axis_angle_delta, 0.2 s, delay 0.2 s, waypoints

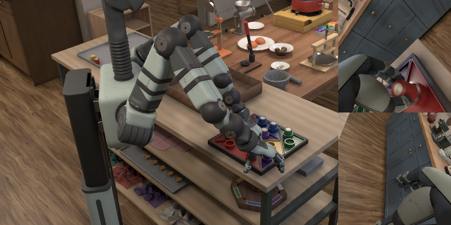R 434 -360 202, 0 0 -100, 100 0 0, 81, tips 13 -10 103, 18 89 104, 3 90 105, -11 90 102. L 478 -85 68, 0 0 -100, -65 76 0, 23, tips 13 -20 104, 21 -55 106, 5 -56 105, -8 -36 47. Base. Camera 115 -1316 1039, 5 85 -53, 99 -11 -9

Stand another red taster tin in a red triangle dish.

right position: 0.0 0.0 0.0; rotation: -0.71 -0.70 0.10 0.2; thumb: 0.0 0.0 0.0; ring: 0.0 0.0 0.0
left position: 0.2 -0.1 -0.8; rotation: -0.30 -0.22 0.93 0.3; gripper: 0.9; thumb: 0.2 -1.5 -0.4; index: -0.2 1.0 -0.3; middle: 0.0 0.5 -0.2; ring: 0.0 0.1 0.1
base: 0.0 -0.1 0.0
